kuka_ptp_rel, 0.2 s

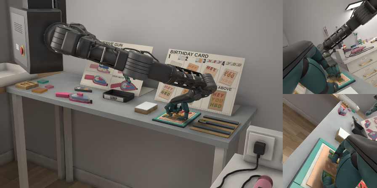R joints 70 59 -87 60 126 -94 -121, 486 -428 875, -5 10 -99, -46 88 12, 21, tips 17 22 106, 17 72 108, 6 44 74, -10 40 66. L joints 81 31 -104 108 18 6 71, 411 -147 1003, -9 -67 -74, -25 73 -64, 12, tips 15 -28 125, 15 -66 126, 6 -44 74, -10 -40 66. Torso joints 356. Base. Camera -424 -1567 1435, 51 81 -30, 85 -53 3

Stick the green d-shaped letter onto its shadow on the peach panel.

R: PTP_REL {A1 -0.02, A2 0.10, A3 0.05, A4 0.11, A5 -0.01, A6 -0.02, A7 0.03}
R: GRIP(22.2)
R: SET_thumb({thumb_x -0.4, thumb_y -1.1, thumb_z 0.0})
L: GRIP(11.5)
